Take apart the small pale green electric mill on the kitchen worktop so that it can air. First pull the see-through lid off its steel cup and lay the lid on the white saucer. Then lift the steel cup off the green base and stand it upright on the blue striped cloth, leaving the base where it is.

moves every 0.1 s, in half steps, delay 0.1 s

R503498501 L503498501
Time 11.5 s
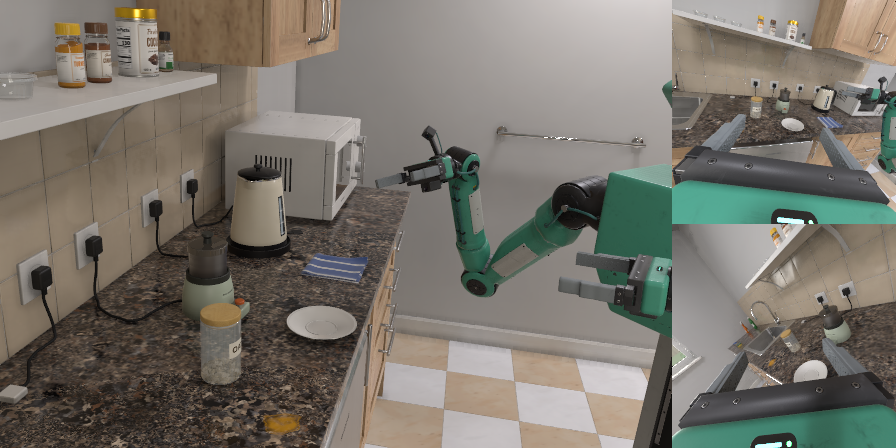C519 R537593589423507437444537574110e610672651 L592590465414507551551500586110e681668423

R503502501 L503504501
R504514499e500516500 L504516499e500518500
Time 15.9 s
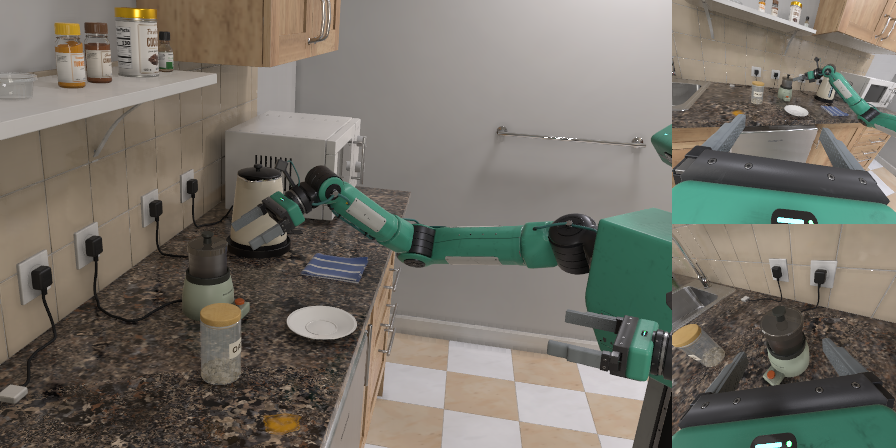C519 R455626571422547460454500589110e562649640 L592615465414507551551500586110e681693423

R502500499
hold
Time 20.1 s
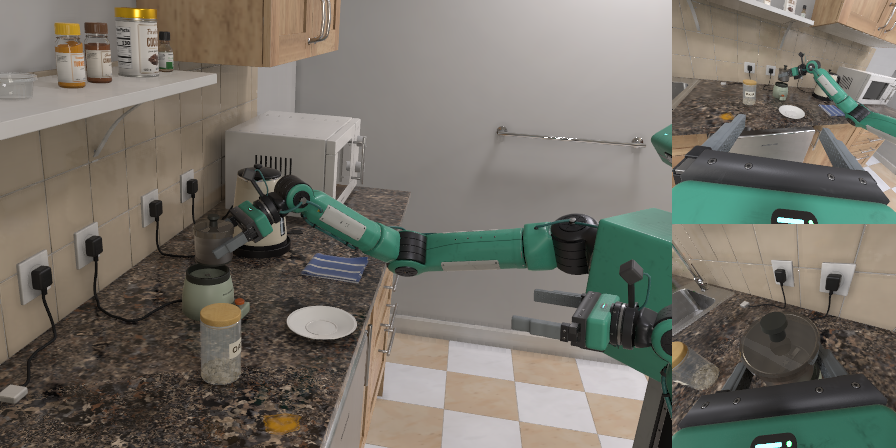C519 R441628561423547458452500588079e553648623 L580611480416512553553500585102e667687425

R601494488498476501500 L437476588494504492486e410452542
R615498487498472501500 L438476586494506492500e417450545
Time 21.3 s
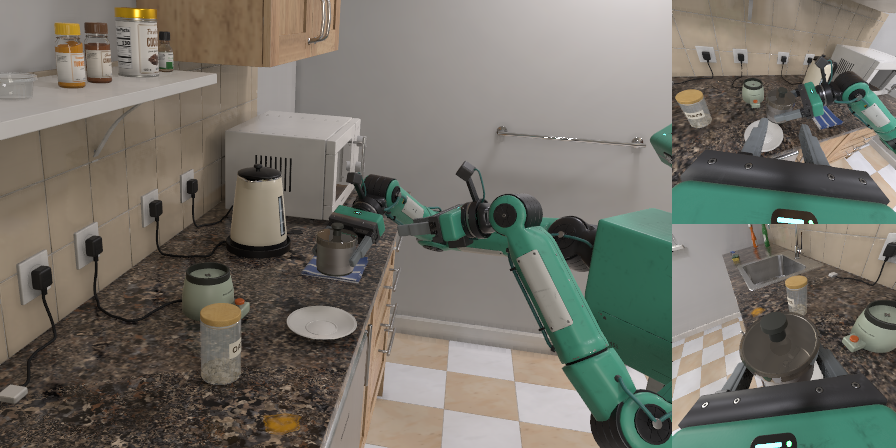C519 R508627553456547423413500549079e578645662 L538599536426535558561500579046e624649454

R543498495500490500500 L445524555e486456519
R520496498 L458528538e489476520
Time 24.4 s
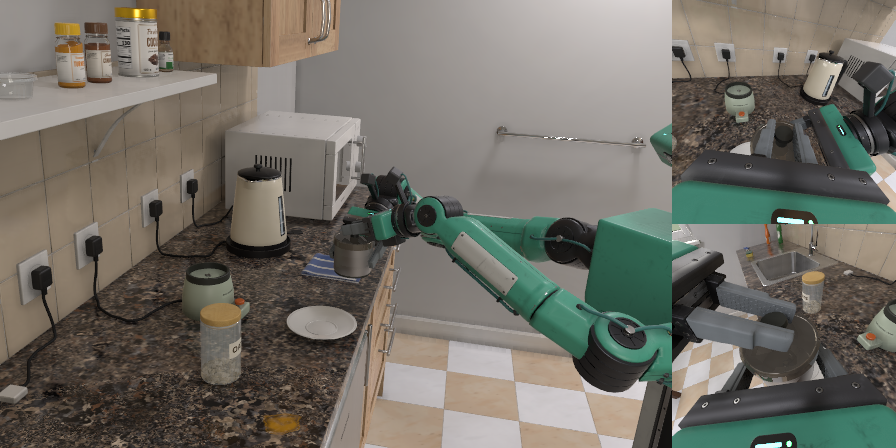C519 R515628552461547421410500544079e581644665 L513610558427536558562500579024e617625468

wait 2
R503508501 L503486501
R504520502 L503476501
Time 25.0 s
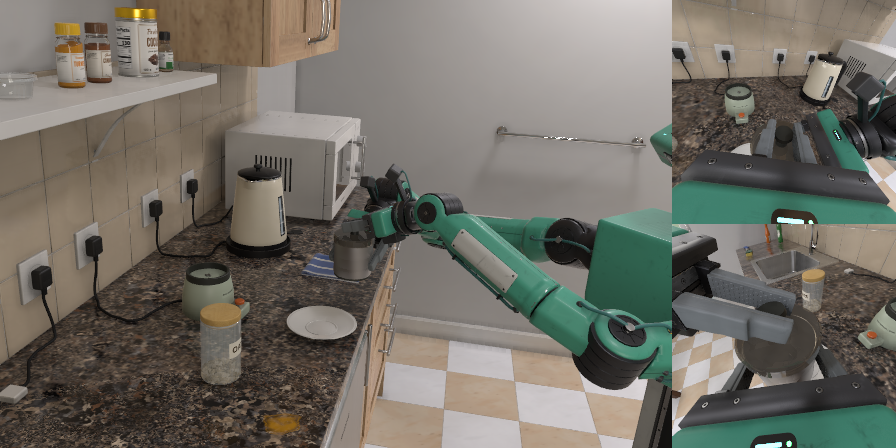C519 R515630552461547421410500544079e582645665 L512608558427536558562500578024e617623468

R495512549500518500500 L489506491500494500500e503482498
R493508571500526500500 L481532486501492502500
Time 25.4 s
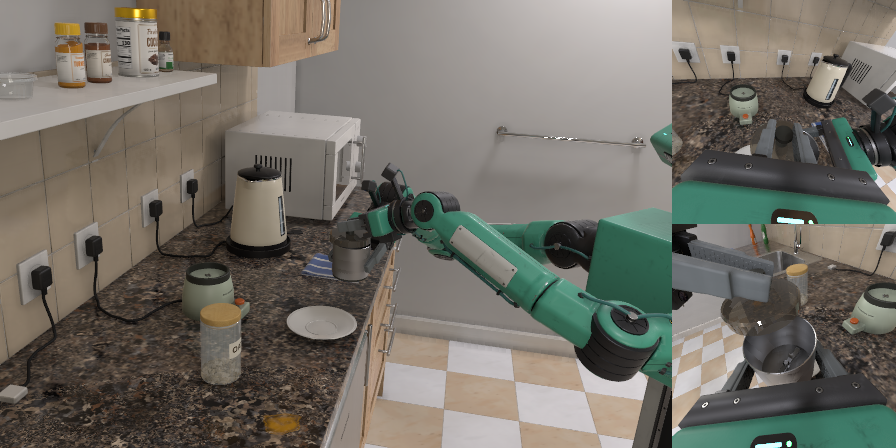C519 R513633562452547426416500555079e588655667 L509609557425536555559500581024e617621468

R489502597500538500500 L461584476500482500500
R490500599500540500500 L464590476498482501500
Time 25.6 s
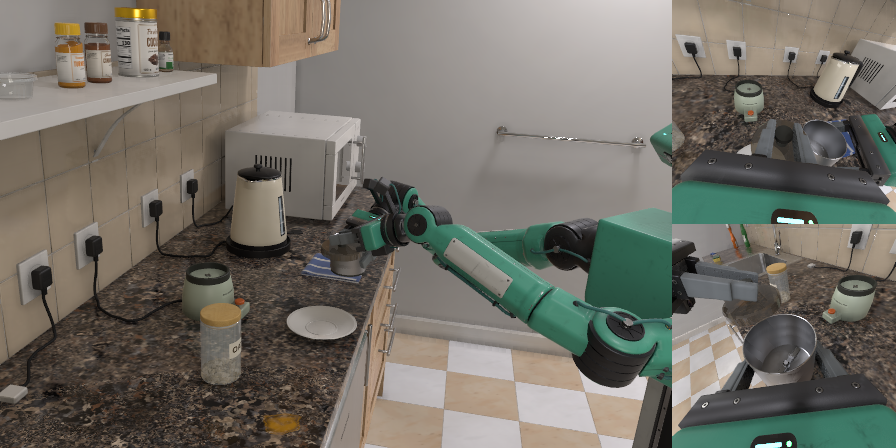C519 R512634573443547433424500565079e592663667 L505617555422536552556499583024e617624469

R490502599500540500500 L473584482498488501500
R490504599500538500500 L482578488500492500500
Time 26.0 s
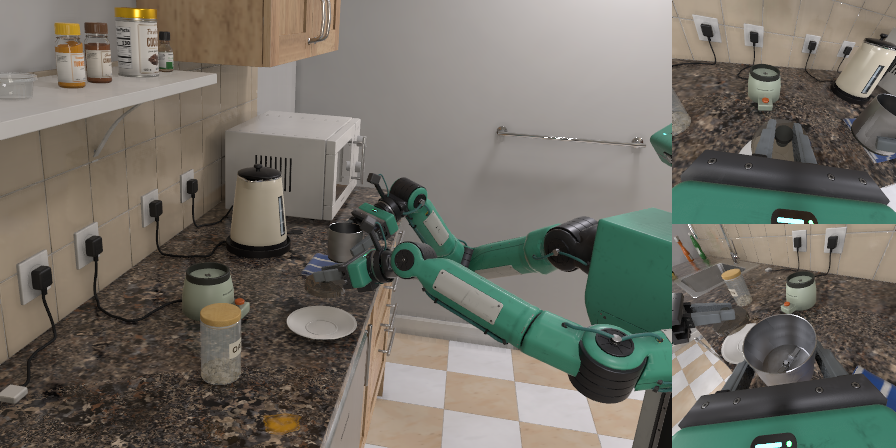C519 R509636594426547451445500583079e600673666 L498635551418536544547500588024e617633471

R492504601500538500500e528520502 L501546497
R490506599500538500500 L504528499
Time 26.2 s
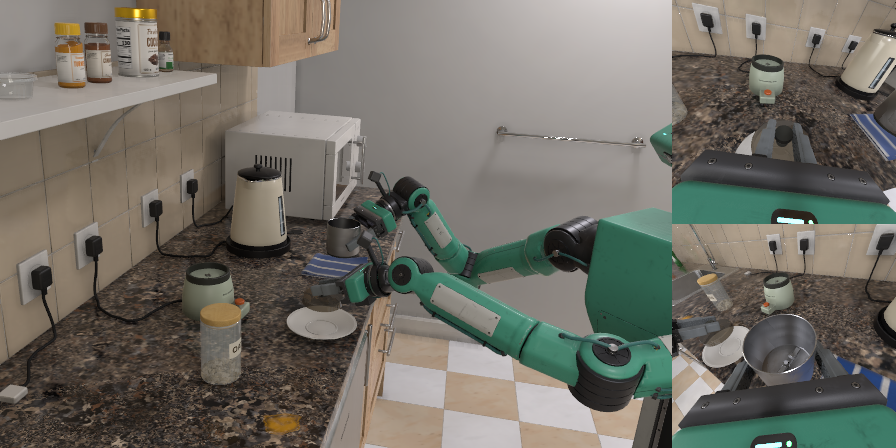C519 R508636604420547461457500590079e603676665 L497643550418536544547500588024e617637471

R492514598501538502500 L504512499
R493524592501536502500
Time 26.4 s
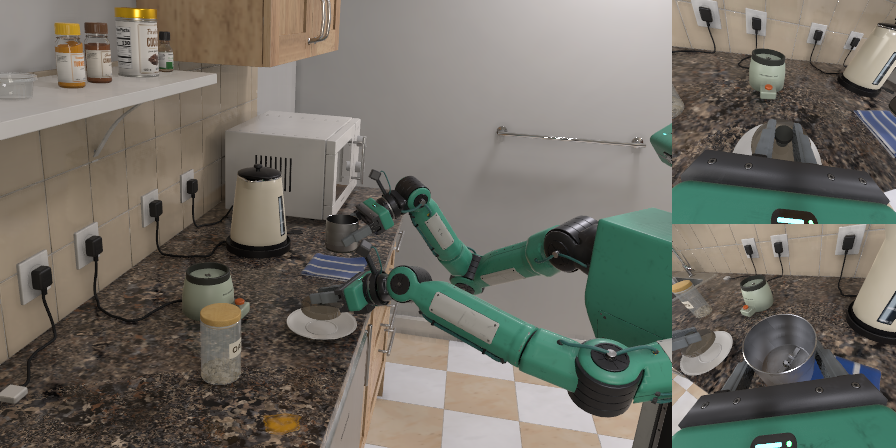C519 R507637615416547473469500595079e606678666 L497646550418536544547500588024e618639472

R495538574500524500500
R498548553500512500500
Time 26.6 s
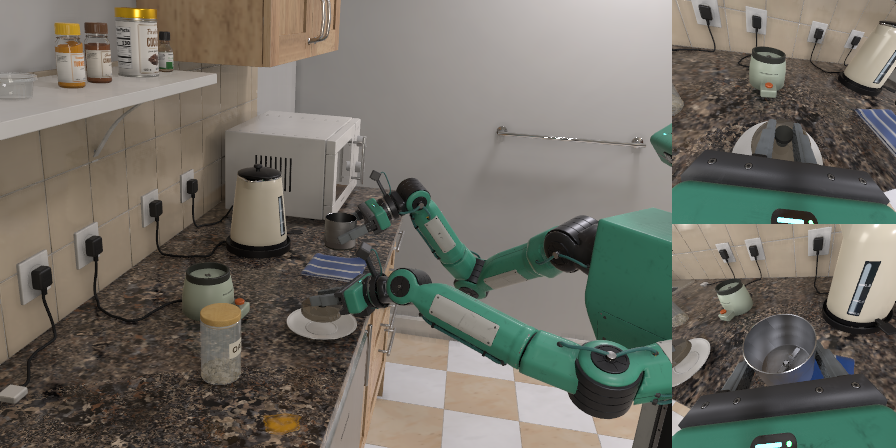C519 R506640625413547484482500598079e609682665 L497647550418536544547500588024e618640472

R499546530
R501536512
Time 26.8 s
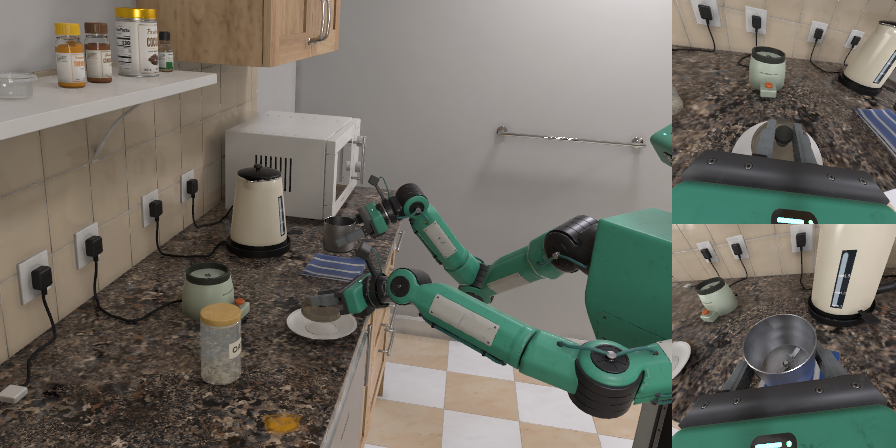C519 R506646631412547488487500599079e613685664 L497647550418536544547500588024e618640472

R502518503
hold
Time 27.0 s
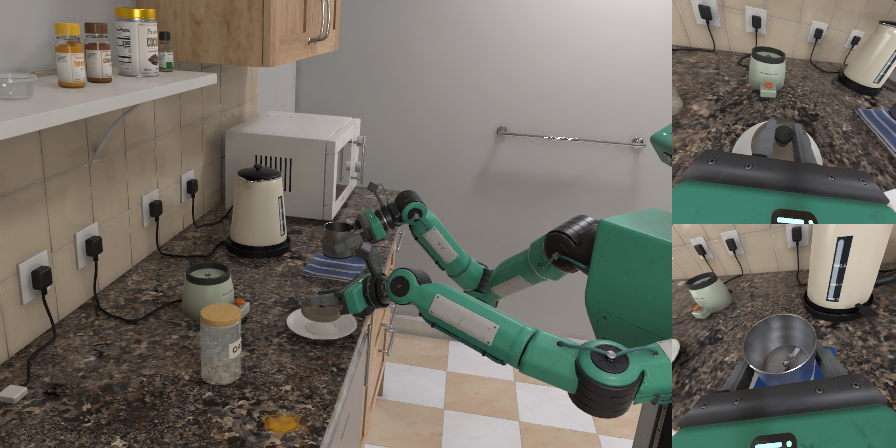C519 R506650633412547489487500599079e616688663 L497647550418536544547500588024e618640472

hold
hold
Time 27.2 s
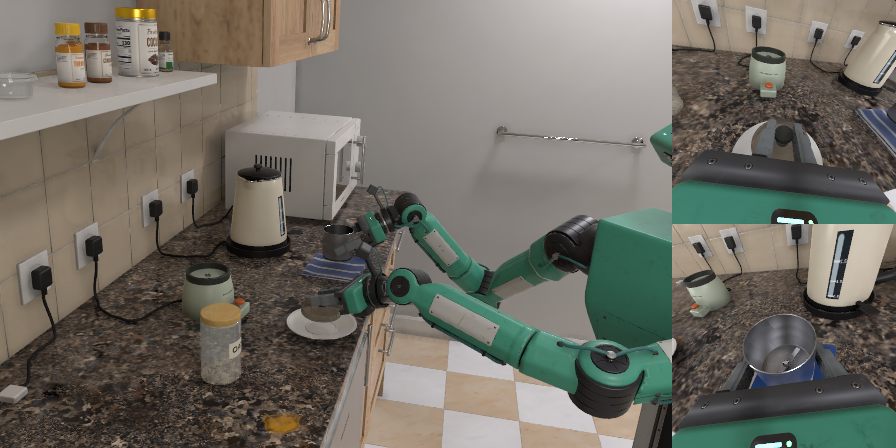C519 R506651633412547489487500599079e617689662 L497647550418536544547500588024e618640472

L504510499
L506522501
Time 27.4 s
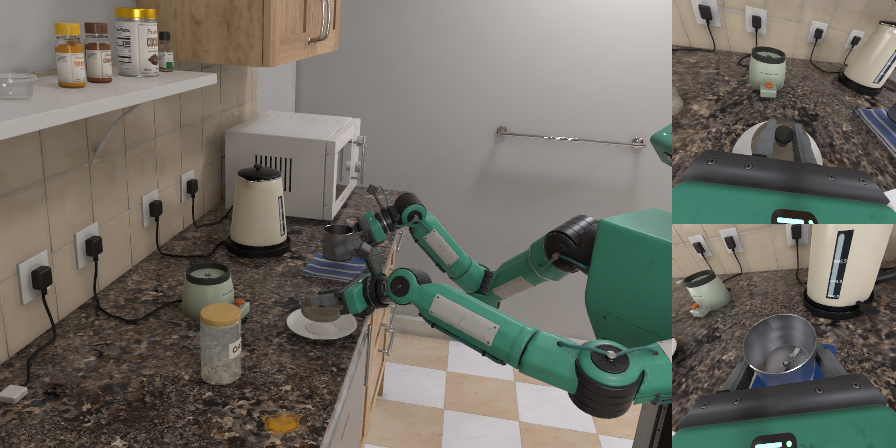C519 R506651633412547489487500599079e617689662 L497647550418536544547500588024e618640472

L506528501
L504526502
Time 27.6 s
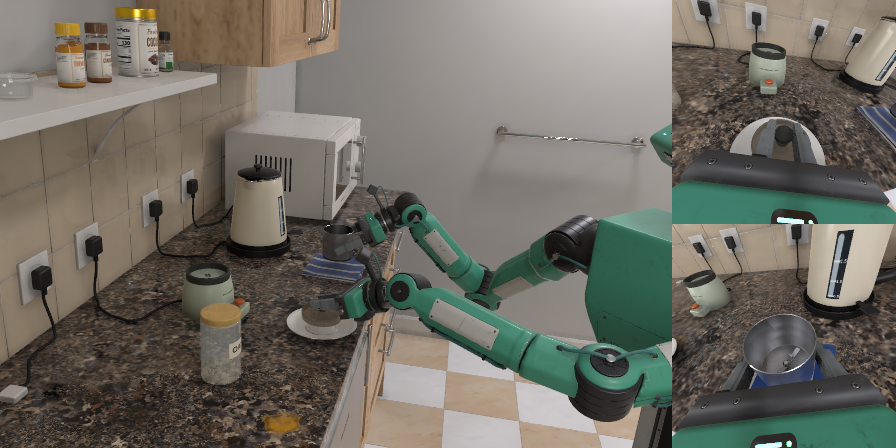C519 R506651633412547489487500599079e617689662 L497650550418536544547500588024e618641472

L504522502
L506518501
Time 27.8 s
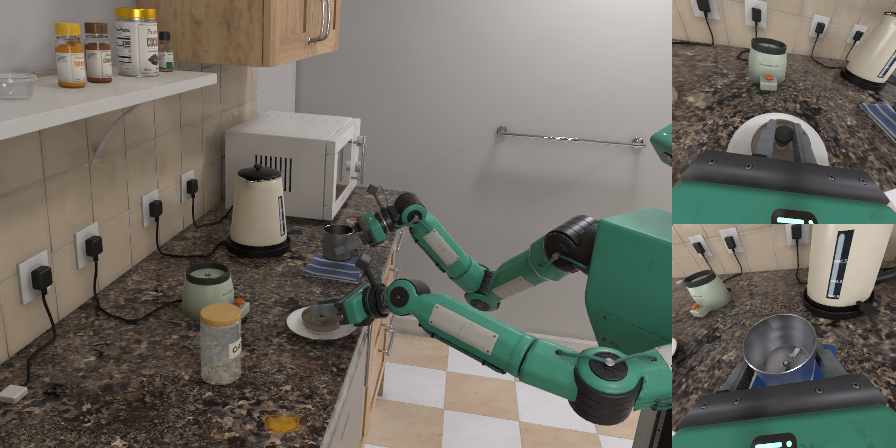C519 R506651633412547489487500599079e617689662 L497653551418536544547500588024e618643472

L504510499
hold
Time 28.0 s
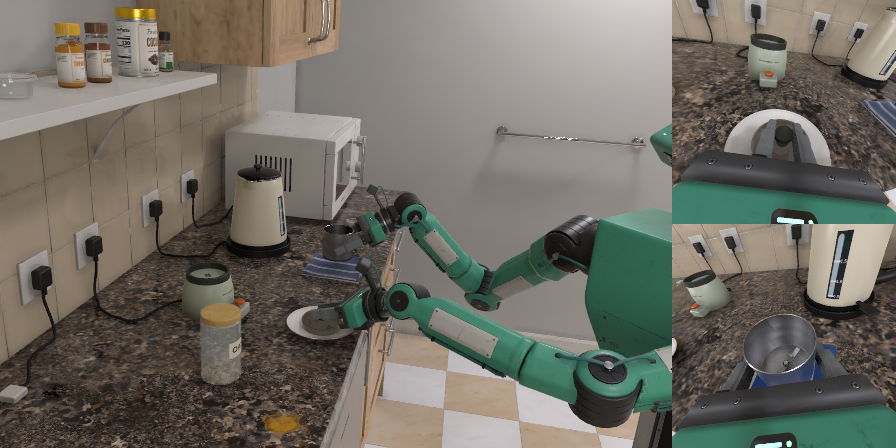C519 R506651633412547489487500599079e617689662 L497655551418536544547500588024e618644472

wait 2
L503504498
L503508498
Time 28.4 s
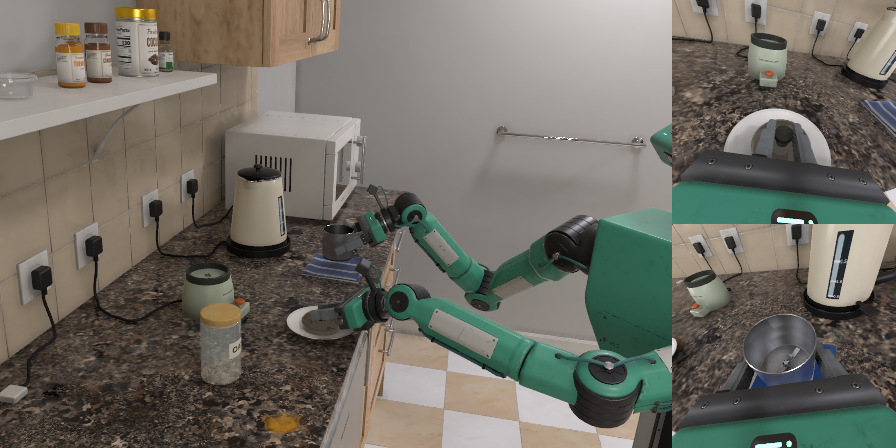C519 R506651633412547489487500599079e617689662 L497655551418536544547500588024e618645472

hold
hold
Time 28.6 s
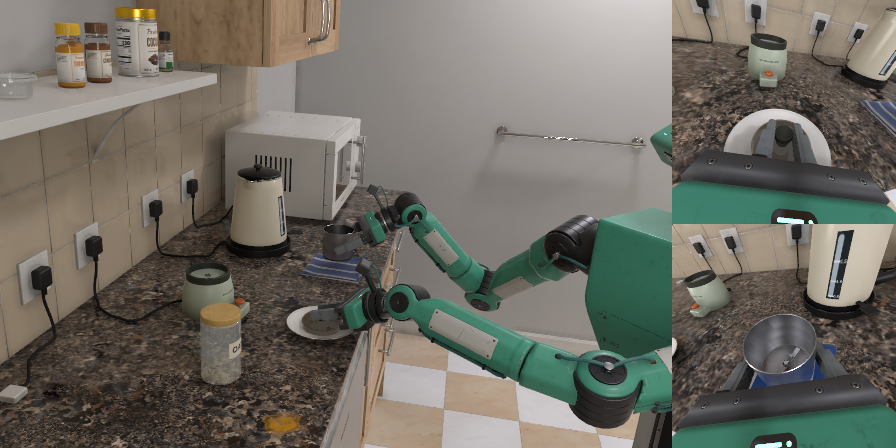C519 R506651633412547489487500599079e617689662 L497655551417535544547500588024e618645472

R502498499
hold
L503508498499500498528
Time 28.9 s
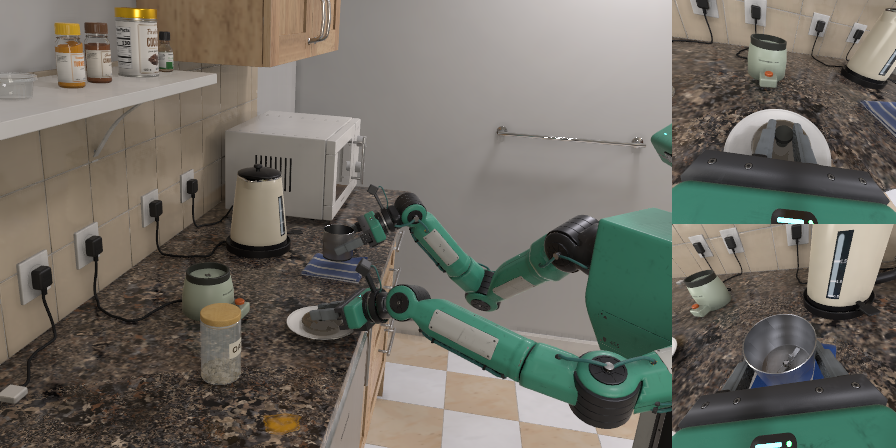C519 R506651633412547489487500599079e617689662 L497655551417535544547500588024e618645472

hold
hold
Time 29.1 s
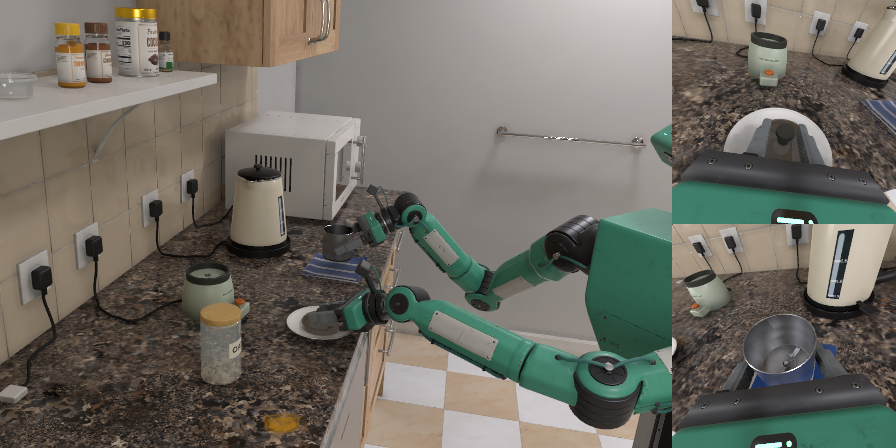C519 R506651633412547489487500599079e617689662 L497656551418535544547500588049e618645472

hold
L504502499
L513494494
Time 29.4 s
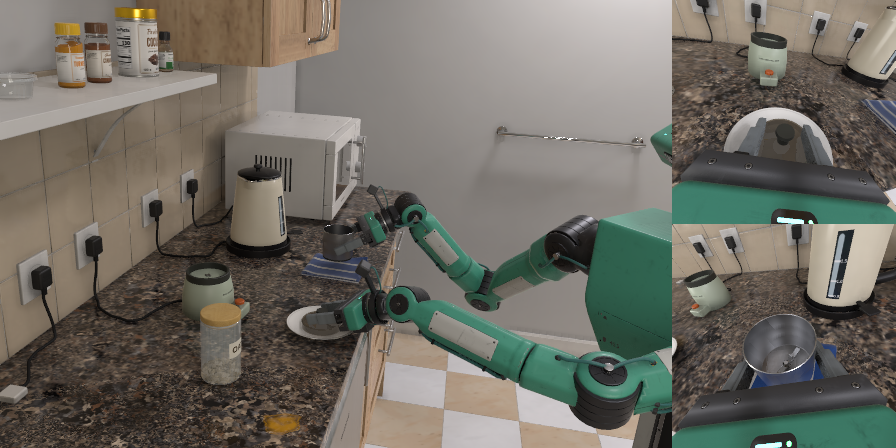C519 R506651633412547489487500599079e617689662 L497656551418535544547500588052e619645472

L524486489
L535470483
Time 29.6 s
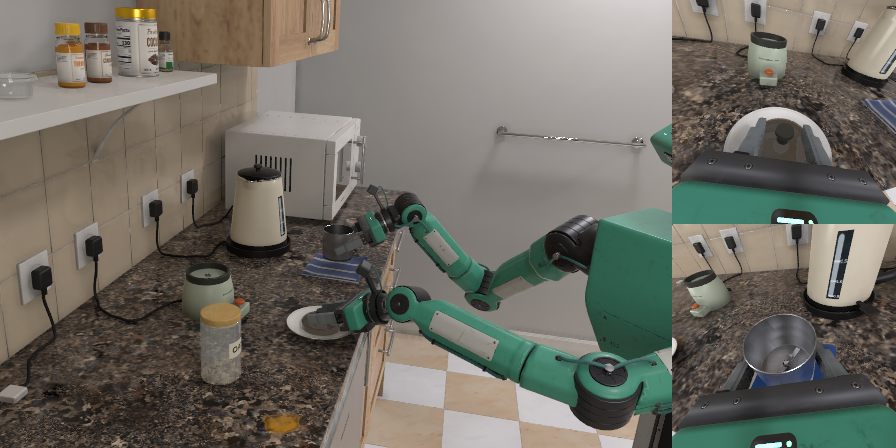C519 R506651633412547489487500599079e617689662 L498656550418536544547500588052e619646471

R504498499 L546458478
R503510498 L549446476e511482446
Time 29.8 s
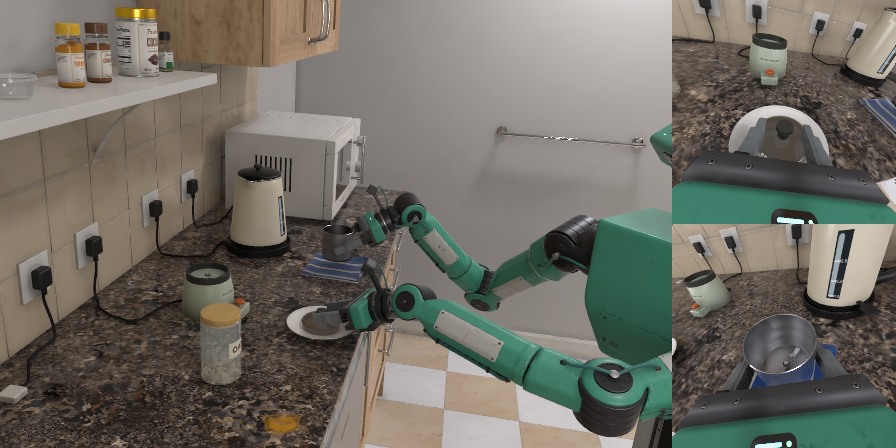C519 R506651633412547488487500599079e617689662 L501654549418536544547500588052e620646467

R503524498 L549440476
R502530499 L549428476
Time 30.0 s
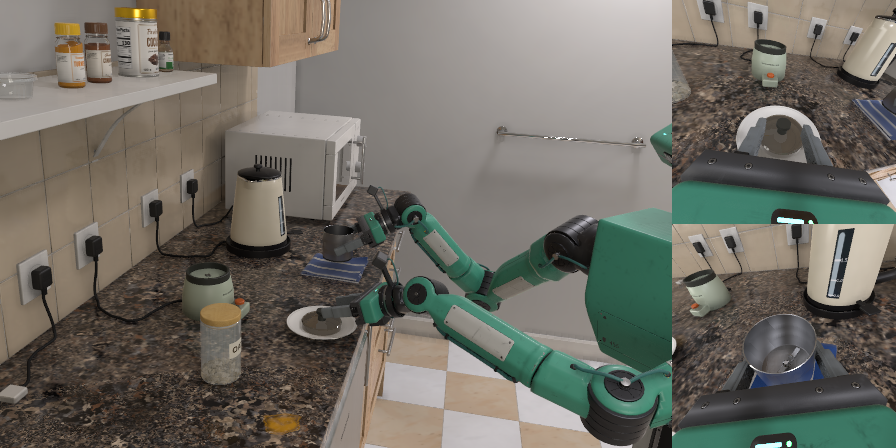C519 R506652633412547489487500599079e617689662 L506648546418536544547500588052e621645461

R503530501 L551420475
R503526501 L545422477
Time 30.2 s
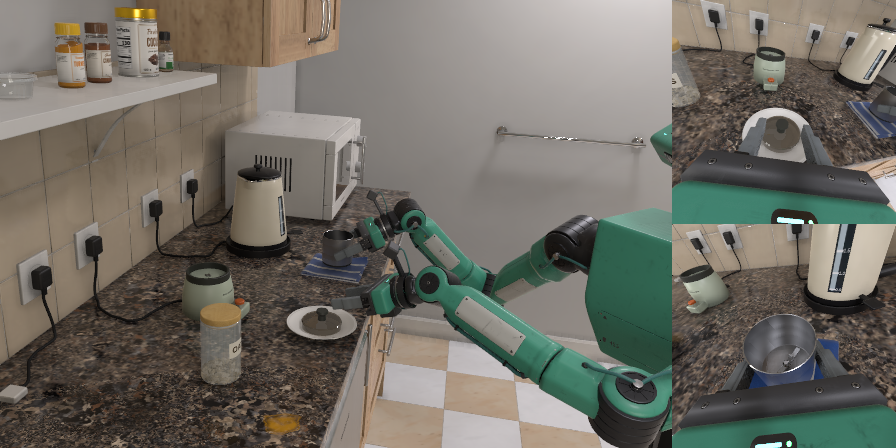C519 R506655633412547489487500599079e619691661 L511641543418536544547500588052e622642456

R504520499 L538434481
R503510498 L527454486
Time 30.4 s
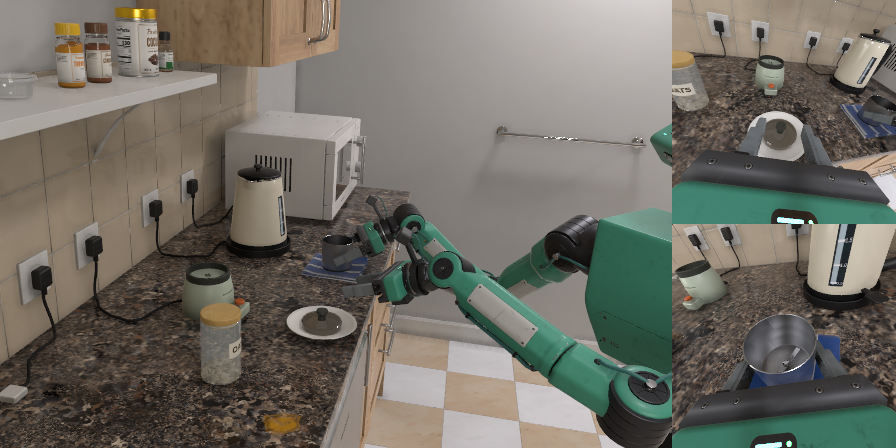C519 R506659633412547489487500599079e621693660 L516633541418536544547500588052e623639451

R502508499 L517472493
L508486497
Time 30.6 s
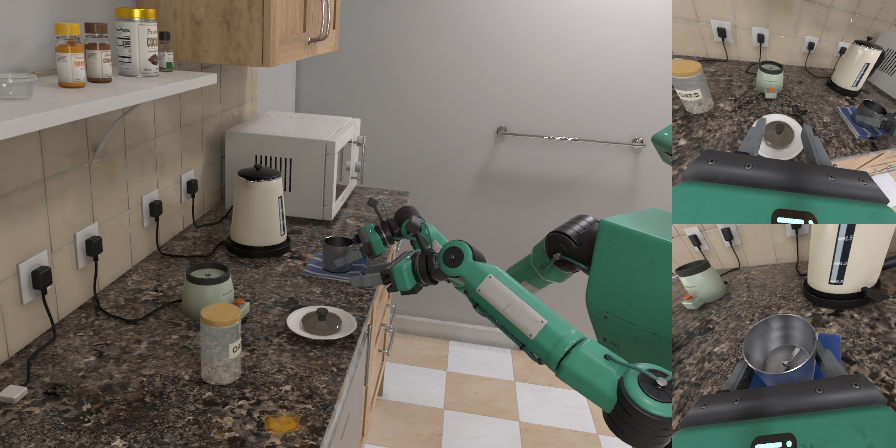C519 R506659633412546489487500599079e622693660 L519628539418536544547500588052e624636449

hold
hold
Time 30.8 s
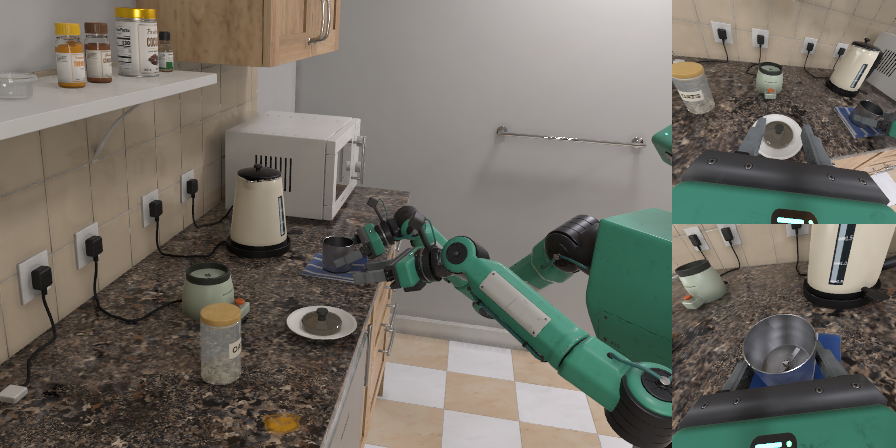C519 R506659633412546489487500599079e622693660 L520626539418536544547500588052e624635448

hold
hold
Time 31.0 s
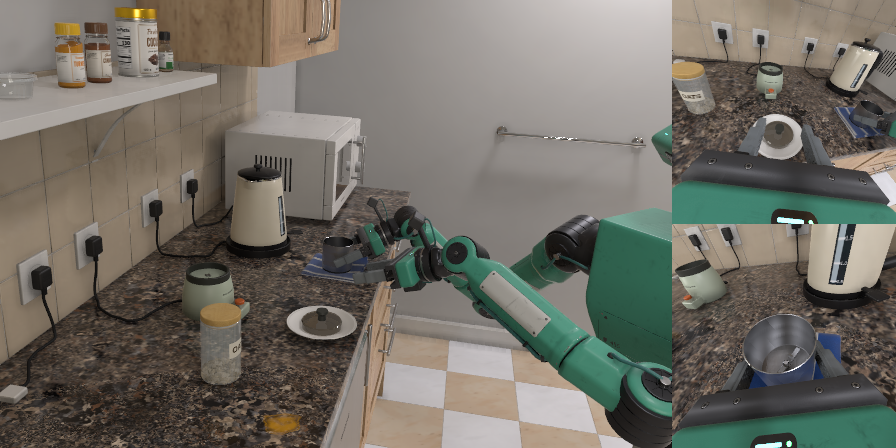C519 R506659633412546489487500599079e622693660 L520626539418536544547500588052e624635448

hold
L500498500
hold
L501498502
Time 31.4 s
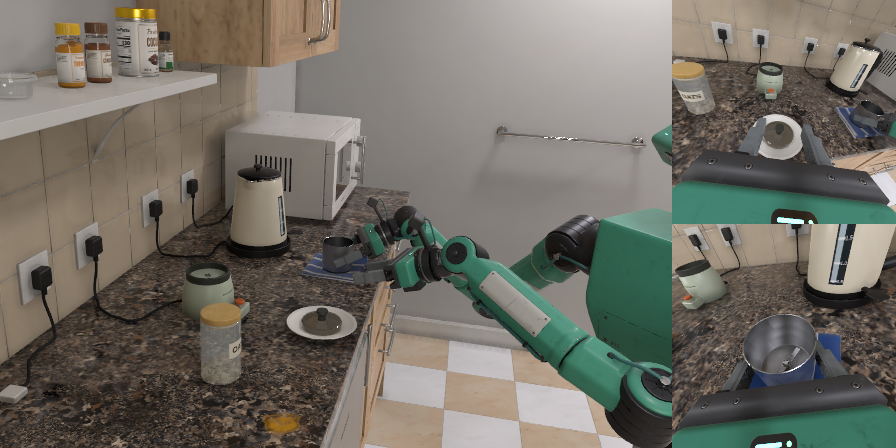C519 R506659633412546489487500599079e622693660 L519626539418536544547500588052e624635448

hold
hold
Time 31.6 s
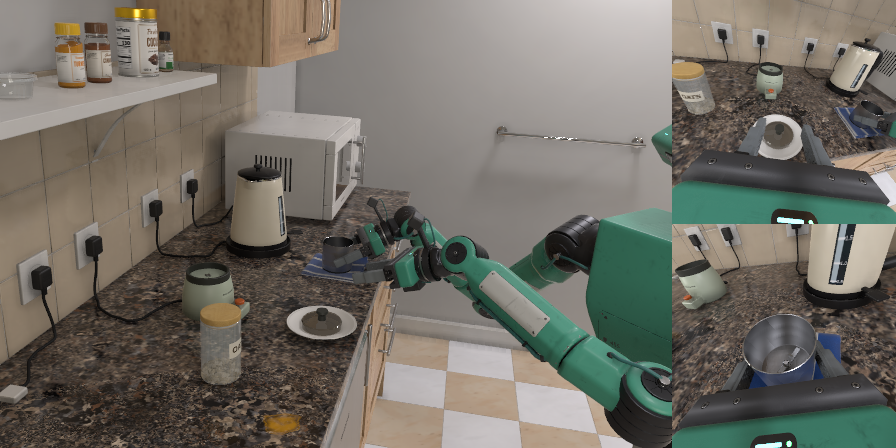C519 R506659633412546489487500599079e622693660 L519626539418536544547500588052e624635448

R502508499501500497531
hold
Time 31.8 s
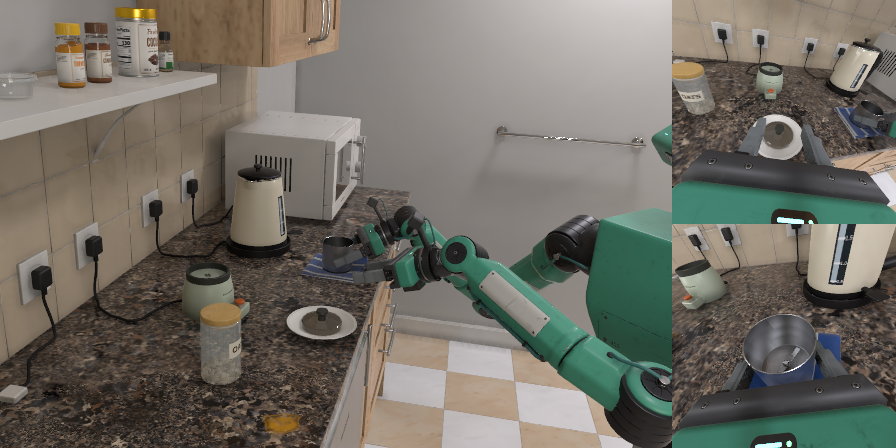C519 R506659633412546489487500599079e622693660 L519626539418536544547500588052e624635448

hold
hold
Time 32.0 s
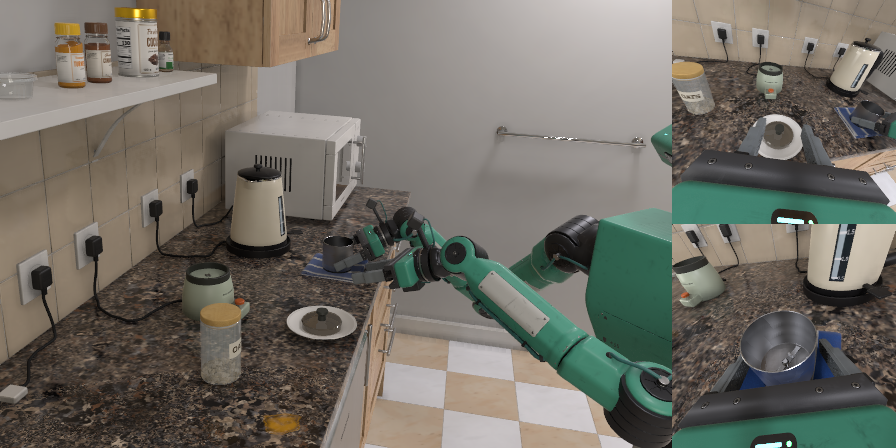C519 R506661633412547489487500599109e622694660 L519627539418536544547500588052e624635448

hold
R513488501
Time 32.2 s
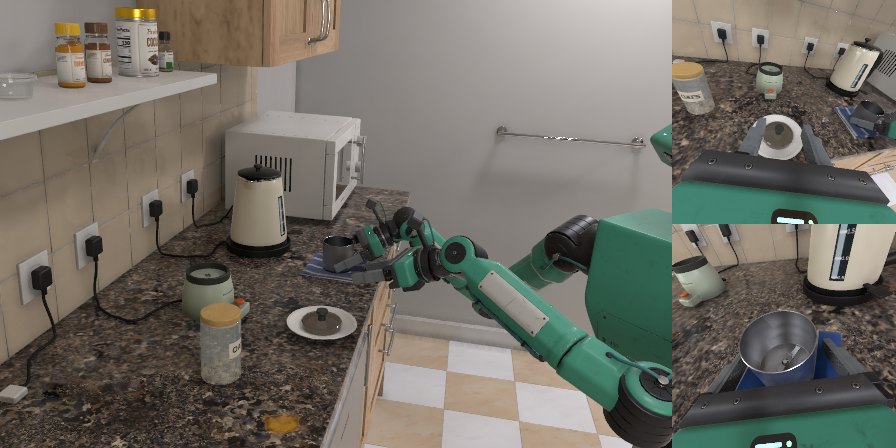C519 R506660633412547489487500599110e622694660 L519627539418536544547500588052e624635448

R521478502
R535466505
